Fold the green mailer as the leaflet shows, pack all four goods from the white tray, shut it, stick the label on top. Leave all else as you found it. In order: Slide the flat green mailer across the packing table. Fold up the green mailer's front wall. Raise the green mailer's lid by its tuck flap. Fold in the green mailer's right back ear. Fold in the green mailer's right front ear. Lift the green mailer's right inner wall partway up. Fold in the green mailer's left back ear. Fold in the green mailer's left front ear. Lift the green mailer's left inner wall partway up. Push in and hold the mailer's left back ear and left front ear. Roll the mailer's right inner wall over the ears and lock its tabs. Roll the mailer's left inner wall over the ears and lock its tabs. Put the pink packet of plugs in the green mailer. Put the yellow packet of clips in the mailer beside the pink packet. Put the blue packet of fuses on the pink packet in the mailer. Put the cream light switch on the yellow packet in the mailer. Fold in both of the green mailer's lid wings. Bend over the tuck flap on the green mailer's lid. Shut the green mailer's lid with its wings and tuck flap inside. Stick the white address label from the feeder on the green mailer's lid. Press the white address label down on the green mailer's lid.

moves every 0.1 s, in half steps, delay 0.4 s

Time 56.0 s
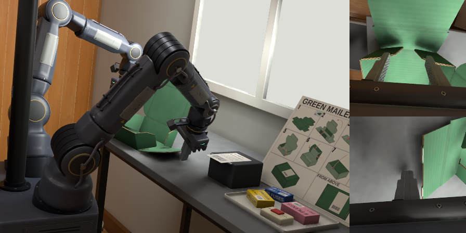C511 R521621685486589544447456572000e496532599 L465608760499600500582501558062e401524724

R489504518
R482490527504500501500
R479464530512502502500
R479444530517504505500
R471442535518502509500
R471446535516500510540 L501514496498500500493
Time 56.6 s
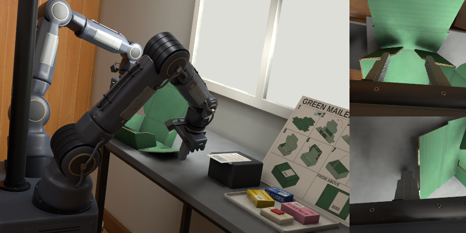C511 R519622688486589544447456572000e496532600 L465608760499600500582501558062e401524724

R467450536516500510540 L503516493
R471458533520502513540e508506485 L505518493498500502484
R486476525527504516540 L505518491
R490494526529504516540 L507516491500498500492
R480508536527502516536 L507520491500498498500
